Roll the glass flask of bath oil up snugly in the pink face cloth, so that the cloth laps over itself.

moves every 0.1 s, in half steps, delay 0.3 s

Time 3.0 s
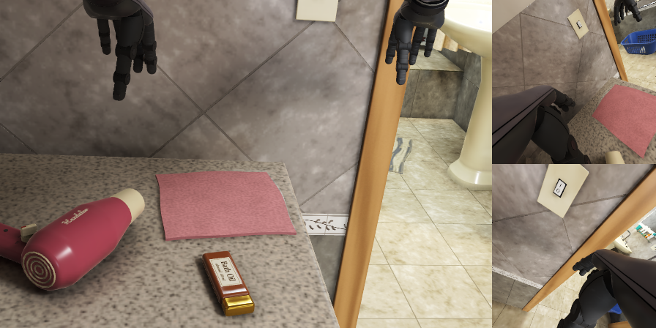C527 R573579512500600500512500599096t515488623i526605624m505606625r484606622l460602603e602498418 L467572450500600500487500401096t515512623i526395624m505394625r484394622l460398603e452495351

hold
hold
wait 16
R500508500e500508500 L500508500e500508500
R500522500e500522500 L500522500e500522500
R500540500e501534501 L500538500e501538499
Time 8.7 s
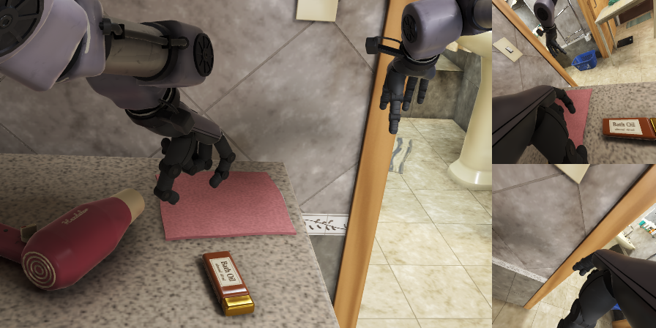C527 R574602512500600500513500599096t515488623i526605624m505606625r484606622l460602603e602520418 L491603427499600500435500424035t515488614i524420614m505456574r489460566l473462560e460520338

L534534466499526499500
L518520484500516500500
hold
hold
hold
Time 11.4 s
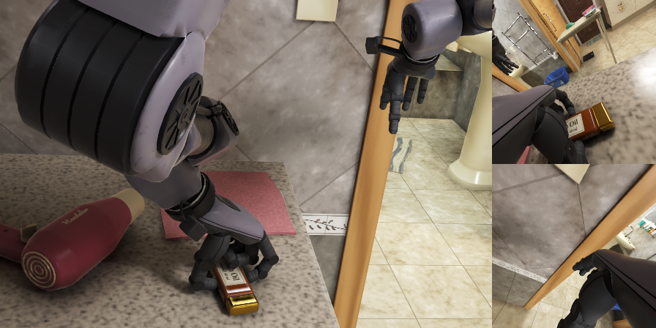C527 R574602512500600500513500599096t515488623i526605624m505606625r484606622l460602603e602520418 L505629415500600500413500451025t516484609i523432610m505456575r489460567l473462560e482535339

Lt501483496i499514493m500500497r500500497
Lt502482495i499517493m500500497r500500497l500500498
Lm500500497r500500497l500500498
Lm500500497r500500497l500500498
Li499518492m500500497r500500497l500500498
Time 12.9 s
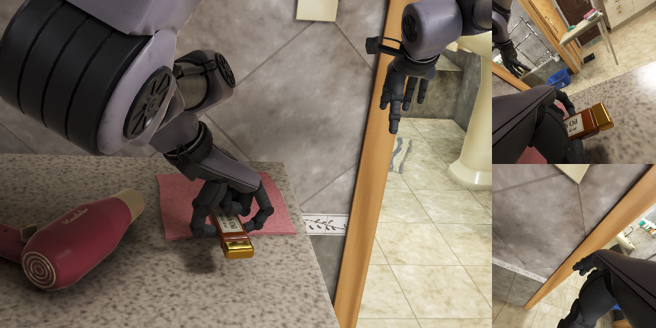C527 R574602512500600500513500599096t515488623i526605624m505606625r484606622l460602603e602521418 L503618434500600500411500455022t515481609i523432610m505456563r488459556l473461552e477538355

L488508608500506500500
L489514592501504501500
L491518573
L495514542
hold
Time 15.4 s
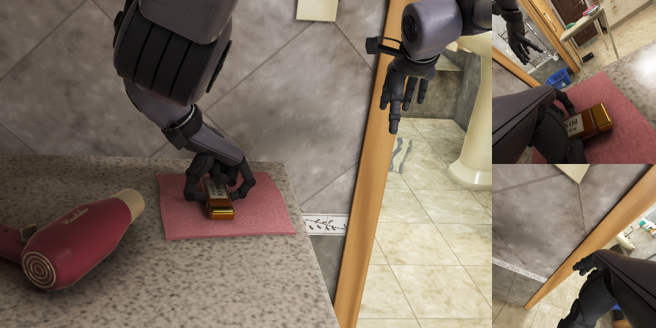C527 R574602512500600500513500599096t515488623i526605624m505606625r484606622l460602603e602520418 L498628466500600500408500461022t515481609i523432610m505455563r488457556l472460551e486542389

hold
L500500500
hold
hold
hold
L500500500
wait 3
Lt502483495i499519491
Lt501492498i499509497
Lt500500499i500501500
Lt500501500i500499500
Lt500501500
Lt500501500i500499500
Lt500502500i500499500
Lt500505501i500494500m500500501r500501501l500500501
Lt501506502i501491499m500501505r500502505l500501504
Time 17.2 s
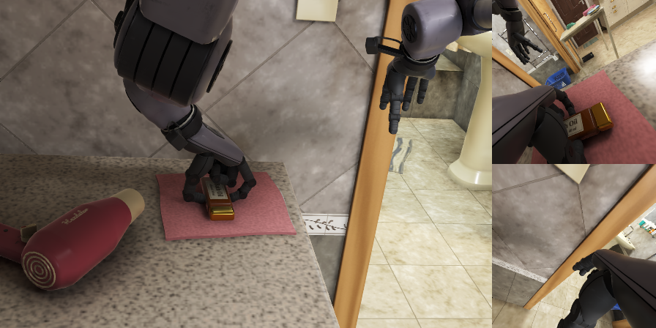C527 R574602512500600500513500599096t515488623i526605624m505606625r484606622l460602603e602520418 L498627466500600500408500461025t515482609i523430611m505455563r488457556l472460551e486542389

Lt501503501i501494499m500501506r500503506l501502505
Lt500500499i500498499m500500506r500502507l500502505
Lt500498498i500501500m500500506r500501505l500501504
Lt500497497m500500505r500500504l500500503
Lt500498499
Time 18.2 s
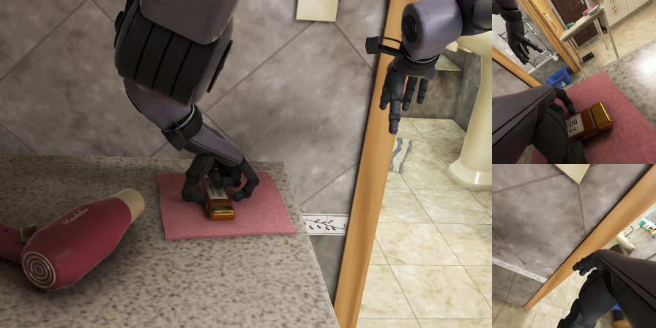C527 R574602512500600500513500599096t515488623i526605624m505606625r484606622l460602603e602520418 L498627466500600500408500461029t515484608i524423610m505456574r489460566l473462559e486542389

L515480511499524499500
L518486511499528499500
L514492506500522500500
hold
hold
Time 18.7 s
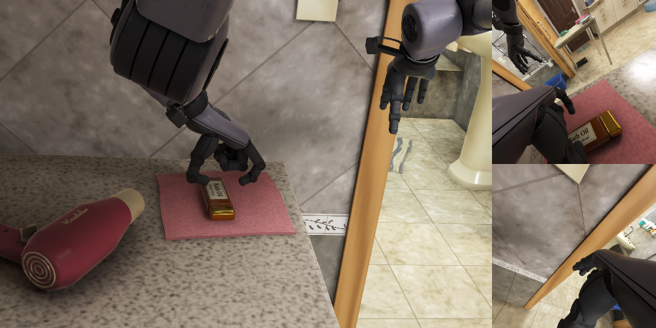C527 R574602512500600500513500599096t515488623i526605624m505606625r484606622l460602603e602520418 L501620468500600500403500475030t515484608i524423610m505456574r489460566l473462559e486542391

hold
L504500502
L525502507t500497500i499504500
L548506513t500496500i499505500
L567506520t500495500i499505500
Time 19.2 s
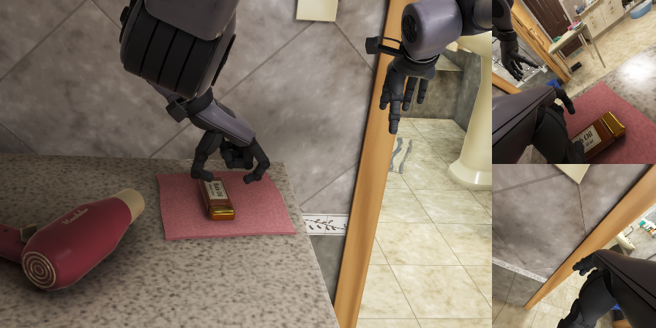C527 R574602512500600500513500599096t515488623i526605624m505606625r484606622l460602603e602520418 L502619468500600500402500480030t515484608i524423610m505456574r489460566l473462559e487542393

L571506522t500495500i499505500
L567506520t500496500
L557504515t500497500
L532502509t500501500i500502500
L513500502t501497499i500506498m500500498r500500499l500500499
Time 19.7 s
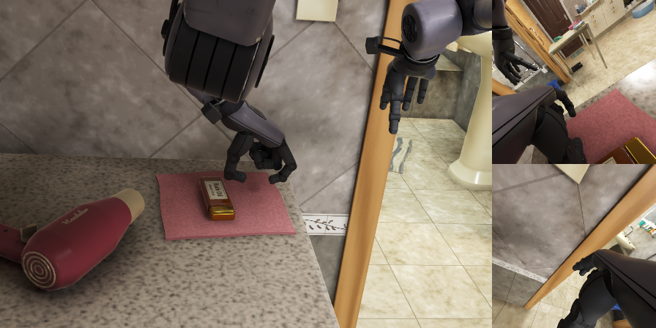C527 R574602512500600500513500599096t515488623i526605624m505606625r484606622l460602603e603520418 L515621472500600500402500480020t515478608i523430610m505456574r489460566l473462559e497543396

L501500501t500499500i500500499m500501500r500500501l500500501
Li500498500m500500501r500500501l500500501
Lm500500501
hold
hold
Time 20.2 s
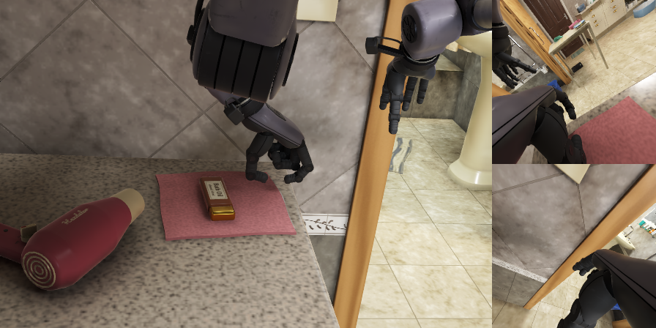C527 R574602512500600500513500599096t515488623i526605624m505606625r484606622l460602603e602520418 L521621474500600500402500480016t516475608i523433609m505457574r489460566l473462560e503544398

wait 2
L503520500497500508500
L506538500495500515500
L508540500498500513500
L501532499
hold
L499506499
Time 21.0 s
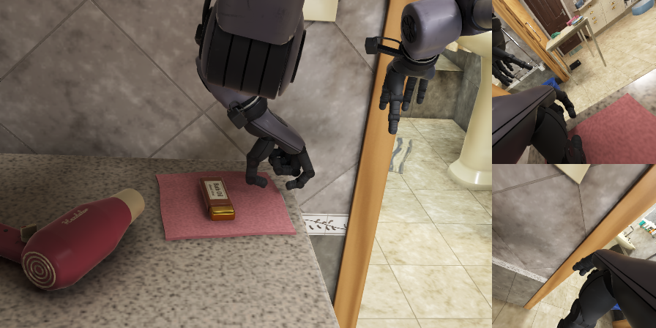C527 R574602512500600500513500599096t515488623i526605624m505606625r484606622l460602603e603520418 L522626474494600498402493480017t515476608i523432609m505457574r489460567l473462560e507543401

hold
L500502500
Lt500499501i500501501
Lt500495500i500504500
hold
Li500505500
Li500504500
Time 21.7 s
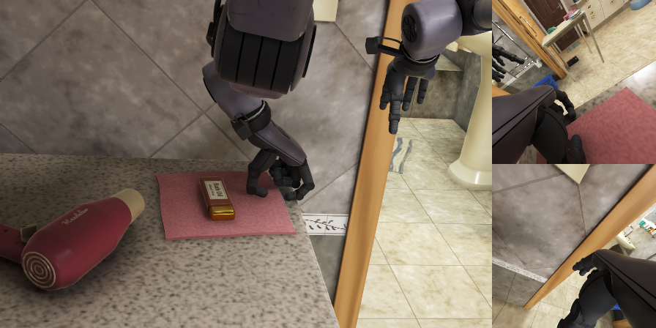C527 R574602512500600500513500599096t515488623i526605624m505606625r484606622l460602603e602520418 L522629474492600498402492480015t516474608i523433609m505457574r489460567l473462560e508543402

Li500504500
Lt500498500i500505500
L501504499t500497500
Lt500501500i500505500
Lt500500501i500501500
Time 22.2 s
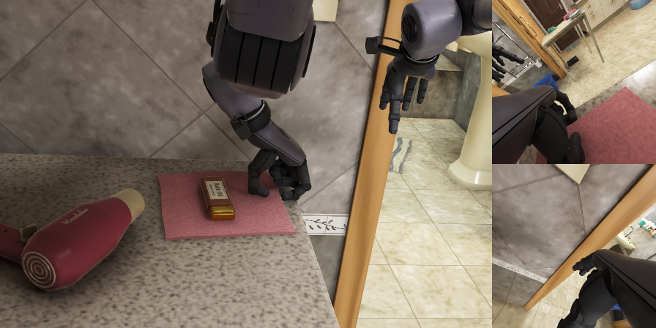C527 R574602512500600500513500599096t515488623i526605624m505606625r484606622l460602603e602520418 L522629474492600498402492480009t516472608i522438609m505457574r489460567l473462560e507543402

L499502499t500496499i500503498m500500499r500500499l500500499
Lt501493499i500504498m500500497r500500497l500500497
hold
Lm500500497r500500497l500500497
Li500504498m500500497r500500497l500500498
L500504497t500496499i500504499m500500497r500500497l500500498
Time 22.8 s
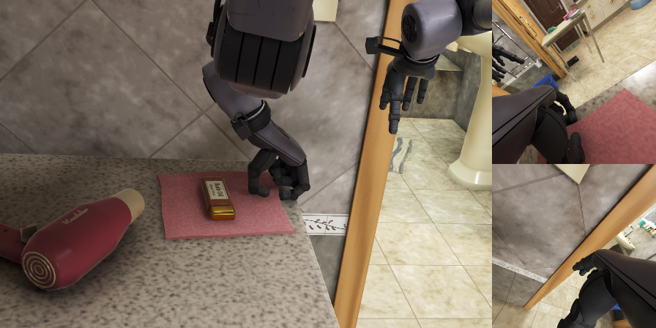C527 R574602512500600500513500599096t515488623i526605624m505606625r484606622l460602603e602520418 L522629474492600498402492480008t516471608i522441609m505456572r489460565l473462558e508543402

Lm500500497r500500497l500500498
Lt500497499i500503499m500500497r500500497l500500498
L499498499500500494500t500496499i500504498m500500497l500499498
L496490496504500480500i500504499m500500497r500499498l500499498
L490480495506500468500m500500497r500499498l500499498
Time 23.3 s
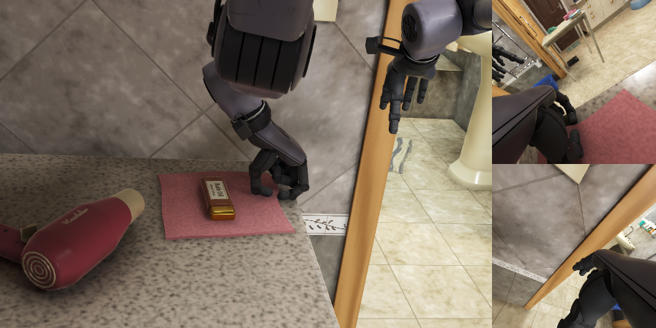C527 R574602512500600500513500599096t515488623i526605624m505606625r484606622l460602603e602520418 L522629474492600498402492480002t516467607i522444609m505456568r489460560l473462554e508543402

L487474495507500461500t500497500i500503500m500499498
L486470497507500464500r500499499l500499499
L480466496506500471500t500497500i500503500m500499499
L479468495502500479500t500497499i500503499r500499499l500499499
L486480497t500496499i500504498r500499499
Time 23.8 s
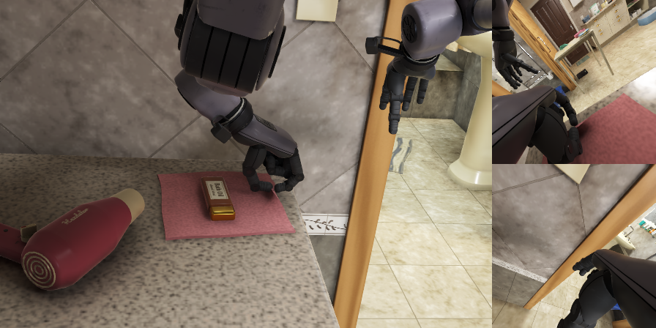C527 R574602512500600500513500599096t515488623i526605624m505606625r484606622l460602603e602521418 L521624474517599503404517480000t516463607i521448608m505456563r488459557l472461552e497542400

L496494498502500496500
hold
Li500504498
hold
hold
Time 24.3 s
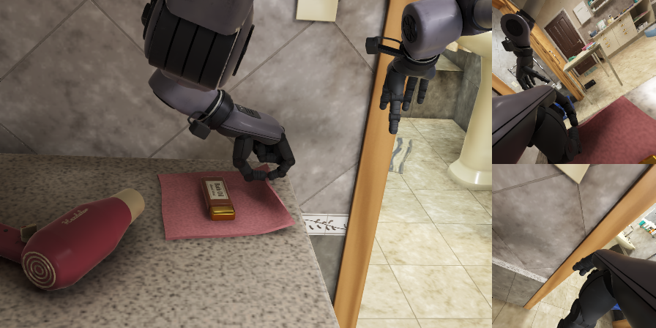C527 R574602512500600500513500599096t515488623i526605624m505606625r484606622l460602603e603520418 L518619473526596505406526480000t516462607i521448609m505455563r488457556l472460551e491541399

Lt501496499
hold
Li500504498
hold
hold
Lt501496498
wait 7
L482494498500500497500t501495498i500505498
L462488494500500494500
L448490491500500494500
L450494489500500494500t501495498i500505497
L452498489500500494500
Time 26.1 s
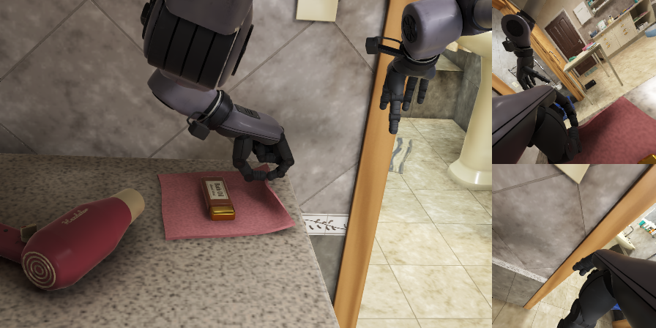C527 R574602512500600500513500599096t515488623i526605624m505606625r484606622l460602603e603520418 L516619473527596505406528480000t516462608i521449609m505455563r488457556l472460551e488540399

L450500489500500494500
L448506491502500496500t501494498
L454510491502500496500
L454516491502500496500i500506497
L455520492
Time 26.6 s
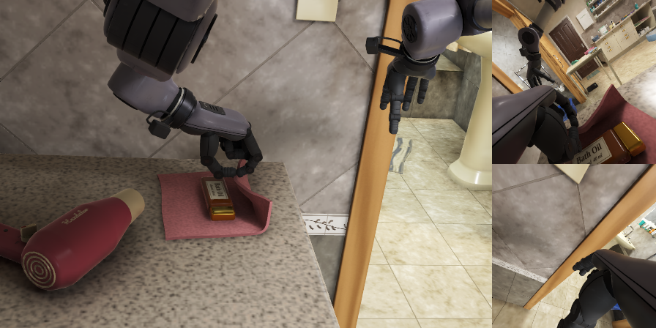C527 R574602512500600500513500599096t515488623i526605624m505606625r484606622l460602603e603520418 L503618470532595506407532480000t516461608i521449609m505455563r488457556l472460551e480537400

L462522494
L471520494t501494497
L485512495
hold
Lt501493496i499505497
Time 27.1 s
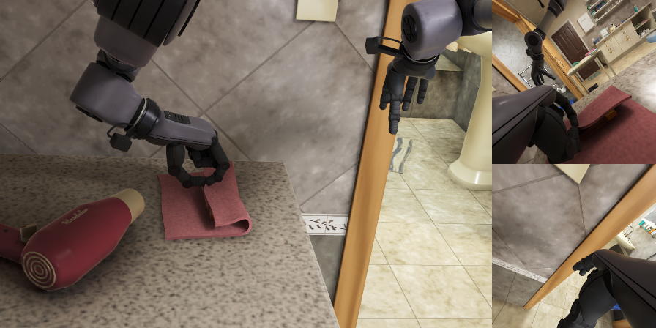C527 R574602512500600500513500599096t515488623i526605624m505606625r484606622l460602603e602521418 L493622468534594507408535481000t515461609i521450610m505455563r488457556l472460551e478533408

hold
hold
hold
L497502500498502504500t502497499i500503498m500500501r500500501l500500501
L496502498498502510500t501504501i500494500m500501504r500501504l500501503
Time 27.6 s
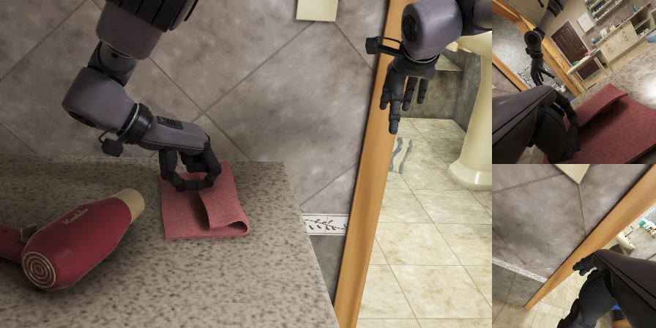C527 R574602512500600500513500599096t515488623i526605624m505606625r484606622l460602603e602520418 L491623467534594507408534481000t515459607i521452608m505455563r488457556l472460551e479531412

L494502500498500513500t501512502i501484501m500501506r500500506l500501505
L492502497497500514500t501516501i502481501m500502508r500502508l501502507
L492500500497500514500m500501507r500502507l500502506
L493500498498500513500i501491501m500500505
L493500498498500513500i500497500
L490498498498500513500i500499500
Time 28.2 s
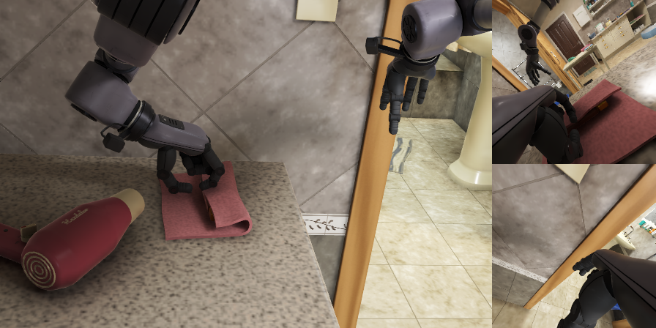C527 R574602512500600500513500599096t515488623i526605624m505606625r484606622l460602603e602520418 L489624467526596505406526481007t515469609i522438609m505457569r488458562l473461556e478533407

L482486495498500513500i500501500
L469478490498500513500i500502500
L458486484496500520500i500501500
L460500483495500524500
L477506486496500517500
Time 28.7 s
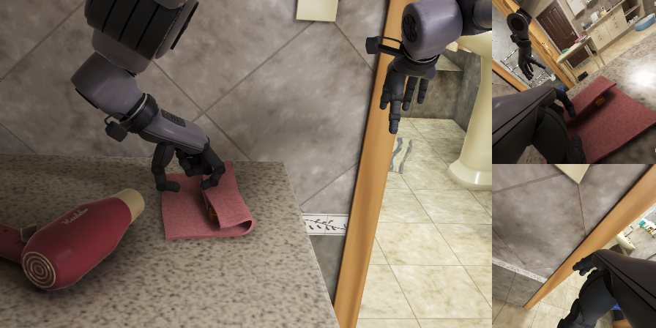C527 R574602512500600500513500599096t515488623i526605624m505606625r484606622l460602603e603520418 L486623466515599502403515480018t515476609i523430610m505457574r489460566l473463559e477535400

L490502495
L497500500500500503500
hold
hold
L503520500502500490500
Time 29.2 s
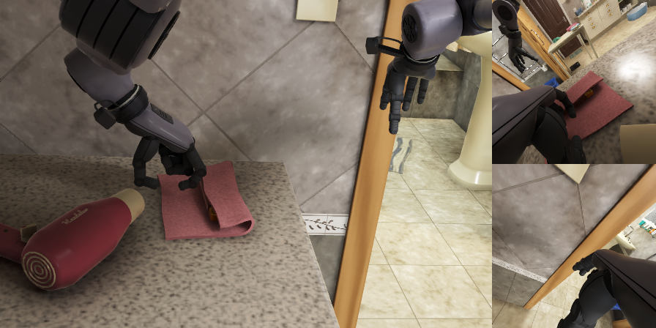C527 R574602512500600500513500599096t515488623i526605624m505606625r484606622l460602603e603520418 L478621463501600500402501480017t515476609i523431610m505457574r489460566l473463559e473536394

L504538502502500485500
L504542502502500487500
L504530502502500496500
L501516499
hold
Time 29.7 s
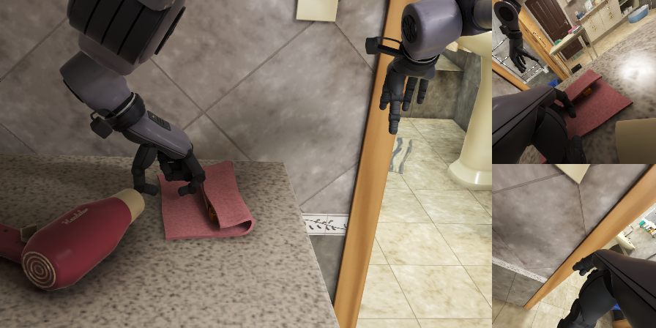C527 R574602512500600500513500599096t515488623i526605624m505606625r484606622l460602603e602521418 L479626463507600501402507480017t515476609i523431610m505457574r489460566l473463559e476535401

L500506497
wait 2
Lt499500501
L501504499i500501501
L501502499
hold
L500502497
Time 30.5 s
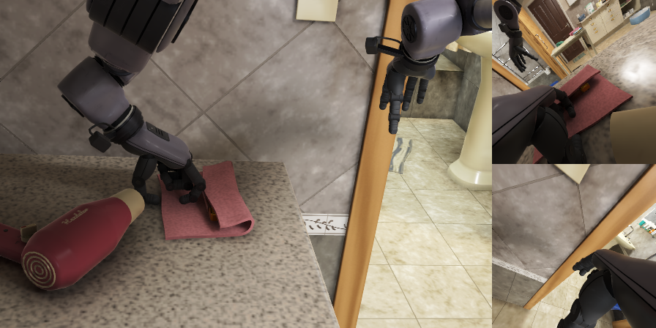C527 R574602512500600500513500599096t515488623i526605624m505606625r484606622l460602603e602520418 L479629464508600501402508480017t516475608i523431609m505457574r489460566l473463559e477534403

Lt499500501i500500501
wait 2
Lt500497500i500504500
Lt500496500i500505500
Li499505500
Lt500497500i499505500
Li500501500
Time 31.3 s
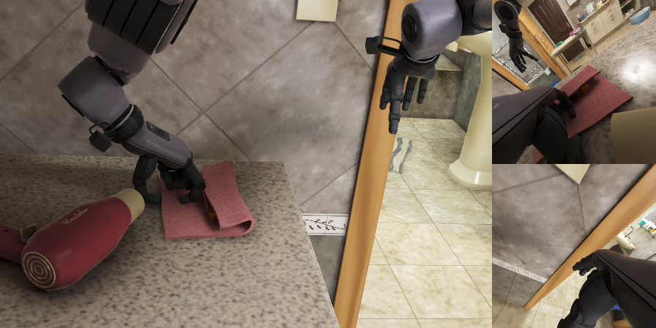C527 R574602512500600500513500599096t515488623i526605624m505606625r484606622l460602603e602520418 L479629464508600501402508480016t515475609i523432610m505457574r489460566l473463559e477534403

Lt500497500
L500502497t500496499i500499500
hold
Lt500496499
hold
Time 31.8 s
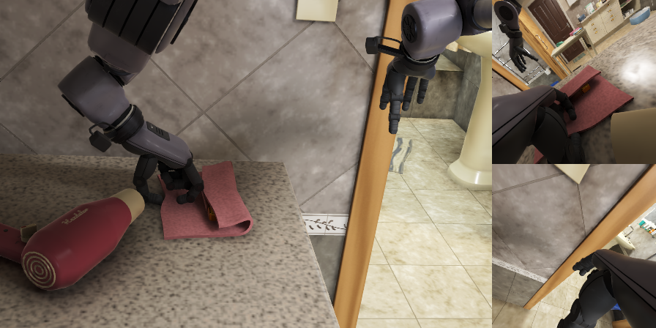C527 R574602512500600500513500599096t515488623i526605624m505606625r484606622l460602603e602520418 L479629464508600501402508480010t515471609i522436610m505457574r489460566l473463559e477534403

Lt500497500
L500504500
Lt500497500
hold
L500502497
Lt500497499
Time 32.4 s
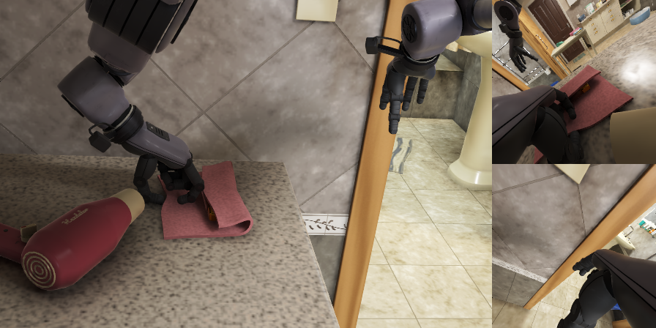C527 R574602512500600500513500599096t515488623i526605624m505606625r484606622l460602603e602520418 L479629464508600501402508480008t515468609i523434610m505457574r489460566l473463559e477534403

Li500501500
hold
L501504499t501502500
Lt501499499i500503499r500500499
Lt501496498i500505498m500500497r500500497l500500498
L500502497t501494497i500506498
Lm500500497r500500497l500500497
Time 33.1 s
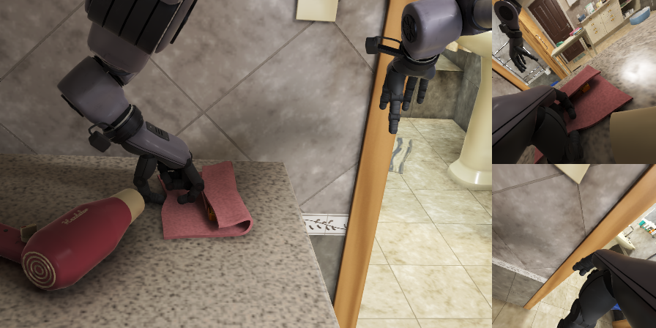C527 R574602512500600500513500599096t515488623i526605624m505606625r484606622l460602603e602520418 L479629463508600501402508480008t515468609i523434609m505457574r489460566l473463559e477534403

Lm500500497r500500497
Li500503499m500500497r500500497l500500498
Lt500497499i500503499m500500497r500500497l500500498
Lt500497500m500500497r500499497l500500498
Lt500495499i499504499m500500497l500499498
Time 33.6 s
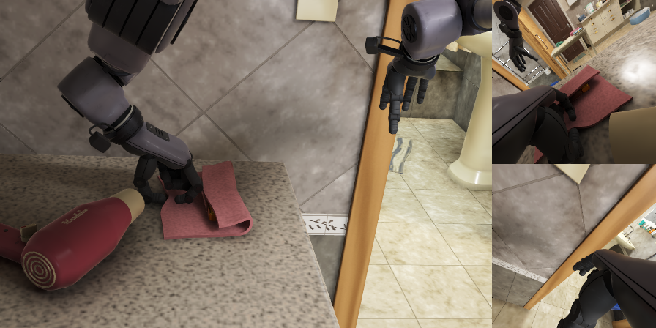C527 R574602512500600500513500599096t515488623i526605624m505606625r484606622l460602603e602520418 L479629463508600501402508480003t516465606i522438608m505457569r489460561l473463556e477534403

Li499505499m500500497r500499498l500499498
L500502500t501494498m500500497r500499498l500499498
Li500504499m500499498l500499498
L500502500t501496499i500504499r500499499
Lt500496499m500499499r500499499l500499499
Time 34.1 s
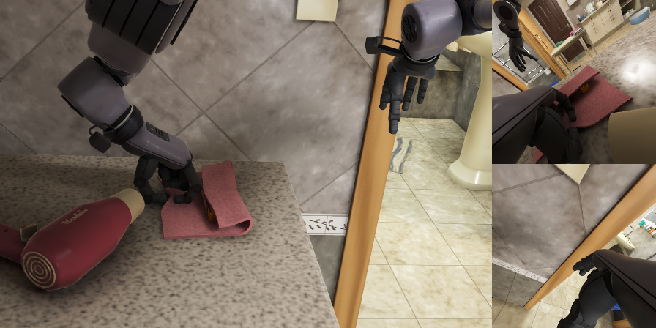C527 R574602512500600500513500599096t515488623i526605624m505606625r484606622l460602603e602520418 L479629463508600501402508480000t516463606i522441607m505456565r488459558l473462553e477534403

Lt500495499l500499499
Li500504499
L503494500497500511500t500496499
L506484500496500525500i500504499
L510476502494500535500
L513472505494500538500
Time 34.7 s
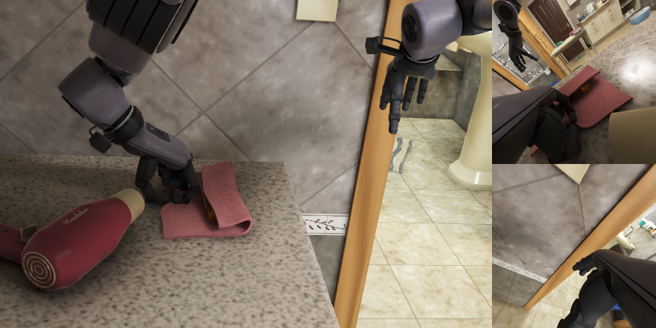C527 R574602512500600500513500599096t515488623i526605624m505606625r484606622l460602603e602520418 L479629463507600501402507480000t516460606i522443607m505455562r488457556l472460551e477535401

L518468508494500532500
L524464505496500525500
L517472504498500515500t501497499
L507488502
Li500502500
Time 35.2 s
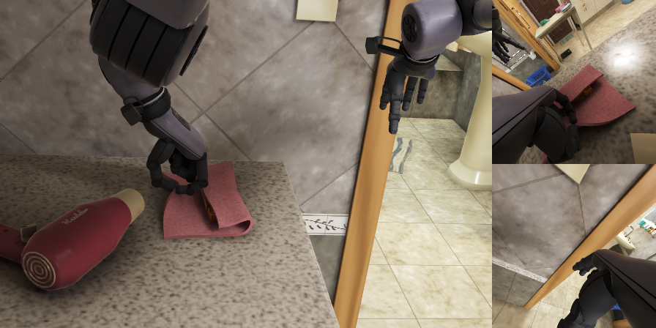C527 R574602512500600500513500599096t515488623i526605624m505606625r484606622l460602603e603520418 L481622464479598496404479480000t516459607i522445607m505455562r488457556l472460551e482540391

hold
Li500503499
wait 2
L513488502i500503499
L527476505t501496499
L536472507499500501500i500504499
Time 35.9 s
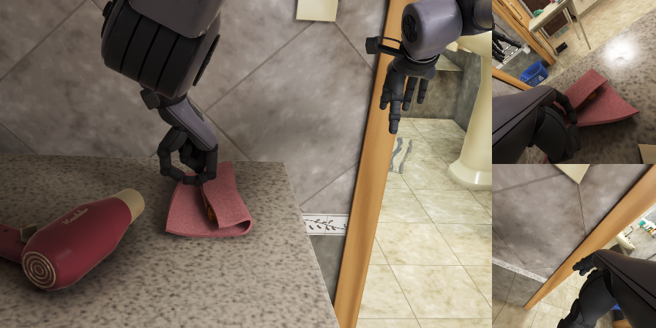C527 R574602512500600500513500599096t515488623i526605624m505606625r484606622l460602603e602520418 L483619464475597495405474481000t516459607i522445608m505455562r488457556l472460551e483541390

L539476507498500504500i500504498
L541484509498500507500t501495498
L545494508498500513500i500505498
L546504509498500515500
L546514509496500520500
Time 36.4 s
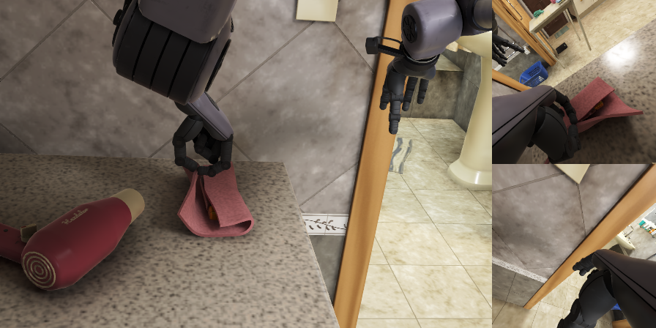C527 R574602512500600500513500599096t515488623i526605624m505606625r484606622l460602603e602520418 L490614466473596494406472481000t516459608i522445609m505455562r488457556l472460551e489543390

L541522509495500521500
L538528509495500521500
L529530506498500515500
L521528502
L510518502
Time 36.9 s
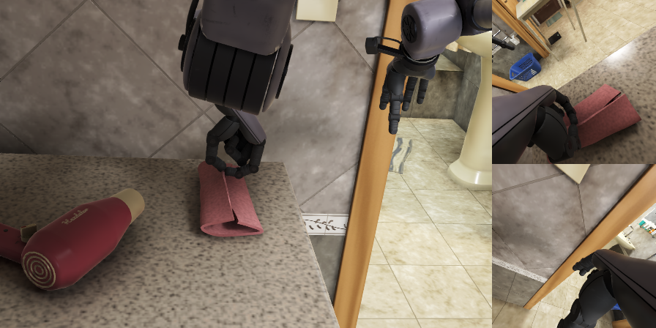C527 R574602512500600500513500599096t515488623i526605624m505606625r484606622l460602603e602520418 L501616468459591491411458482000t516458608i522446609m505455562r488457556l472460551e506545394

hold
Li500505497
hold
L500500497500500497500
L496496498503500486500
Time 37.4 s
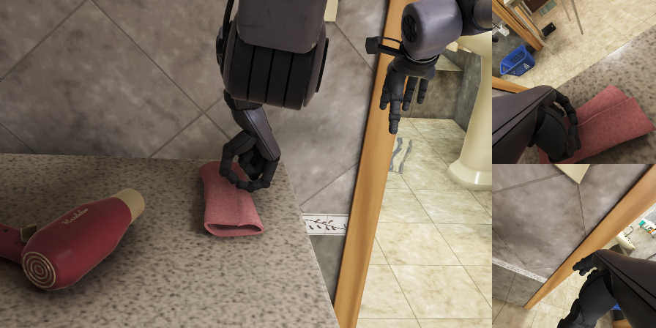C527 R574602512500600500513500599096t515488623i526605624m505606625r484606622l460602603e602520418 L504621469454588491414453482000t516458608i522446609m505455562r488457556l472460551e510545396

L487490498506500471500t501495498
L480486496507500464500
L478486496506500462500
L466488493506500462500
L452486492507500464500
L441488489507500466500
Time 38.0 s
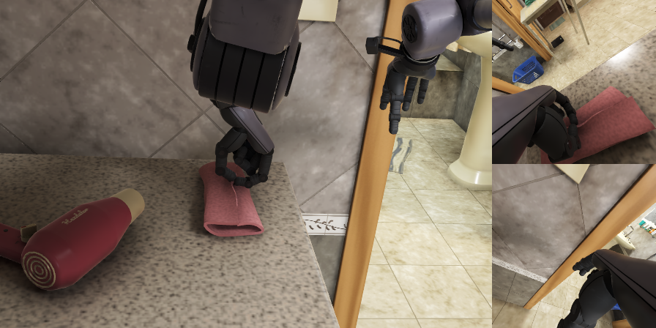C527 R574602512500600500513500599096t515488623i526605624m505606625r484606622l460602603e603520418 L502619468469595494407469481000t516458608i522446609m505455562r488457556l472460551e501545393

L441494489506500468500
L443506487506500471500
L444516489504498475500
L449526492504498480500
L454532494502500487500
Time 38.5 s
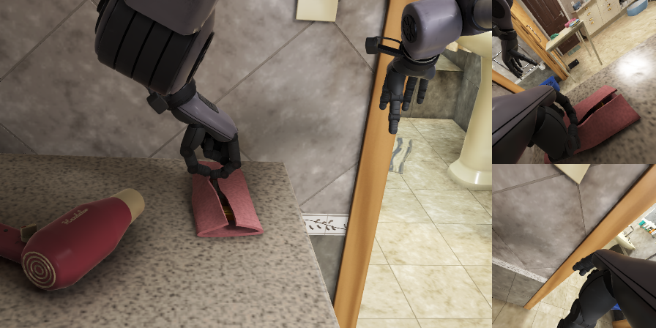C527 R574602512500600500513500599096t515488623i526605624m505606625r484606622l460602603e603521418 L492617466499600500402499480000t516457608i522446609m505455562r488457556l472460551e480540391

L464538493
L472538493501500499500
L485526495
L493510498
hold
